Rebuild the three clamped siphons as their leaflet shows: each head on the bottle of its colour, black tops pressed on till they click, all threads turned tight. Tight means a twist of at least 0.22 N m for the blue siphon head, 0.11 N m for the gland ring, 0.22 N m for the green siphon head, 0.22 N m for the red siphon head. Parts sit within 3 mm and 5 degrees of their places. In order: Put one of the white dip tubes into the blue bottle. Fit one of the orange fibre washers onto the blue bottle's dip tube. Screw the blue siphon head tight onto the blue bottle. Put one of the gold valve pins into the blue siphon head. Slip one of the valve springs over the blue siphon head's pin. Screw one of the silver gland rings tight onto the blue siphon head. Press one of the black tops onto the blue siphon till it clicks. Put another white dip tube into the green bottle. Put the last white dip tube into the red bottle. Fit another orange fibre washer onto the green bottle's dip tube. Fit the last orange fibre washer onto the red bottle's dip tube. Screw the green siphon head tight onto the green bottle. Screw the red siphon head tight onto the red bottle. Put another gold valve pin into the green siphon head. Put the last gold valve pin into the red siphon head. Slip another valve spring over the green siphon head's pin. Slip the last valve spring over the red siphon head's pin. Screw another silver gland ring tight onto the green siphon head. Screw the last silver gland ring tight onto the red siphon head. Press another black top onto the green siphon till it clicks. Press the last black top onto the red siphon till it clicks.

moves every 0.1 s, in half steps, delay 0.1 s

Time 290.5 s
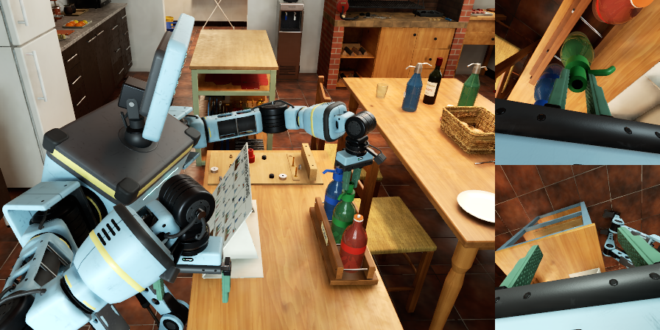C530 R477648382500600500400500502110e419628346 L583675522499600500404499470024e523636566

L502500502500606498500e498496504
L502500502500604498500
L502500502500604498500
L502500502500606498500
L504500502498604498500e495496508
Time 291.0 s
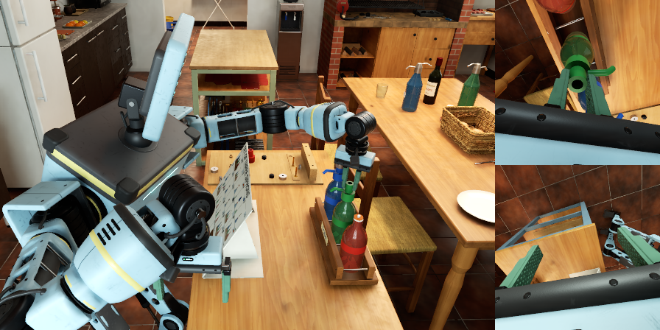C530 R477648382500600500400500502110e419628346 L583676522499600500423499564024e523636566

L504500502498602498500
L504500502498604498500
L504500500498604498500
L504500500498604498500e498498504
L504500500498604498500
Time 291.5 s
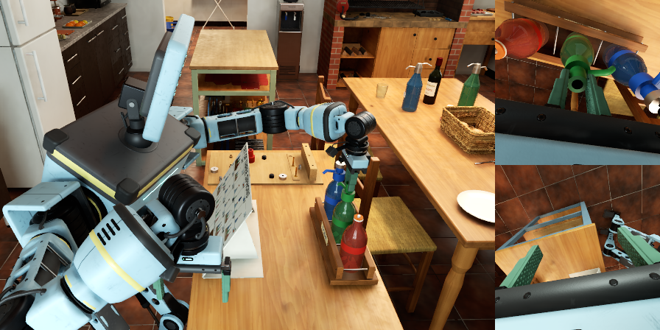C530 R477648382500600500400500502110e419628346 L583676522499600501500499600024e523636566

L504500500498584498500
L504500500498544498500
hold
hold
L500500500500500500500
